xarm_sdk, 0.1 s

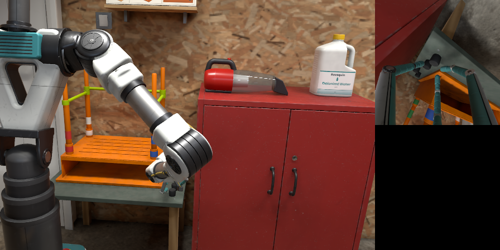R 444 -371 503, 69 10 -72, -15 99 0, 39, tips 0 -47 200, 13 8 199, -14 8 200. Base. Camera -821 -520 1154, 96 6 -28, 7 -100 3
arm.set_servo_cartesian([444.2, -370.8, 502.7, 179.7, 44.1, -171.7])
arm.set_gripper_position(191)
arm.move_thumb(0.0, -47.1, 199.5)
arm.move_index(13.3, 7.8, 199.0)
arm.move_middle(-13.6, 7.8, 199.7)
base.move(0.0, 0.0, 0.0)

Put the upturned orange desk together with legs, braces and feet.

arm.set_servo_cartesian([450.1, -371.4, 477.3, 179.7, 44.1, -171.8])
arm.set_gripper_position(193)
arm.move_thumb(0.0, -47.4, 199.6)
arm.move_index(13.6, 7.9, 199.1)
arm.move_middle(-12.7, 7.1, 198.9)
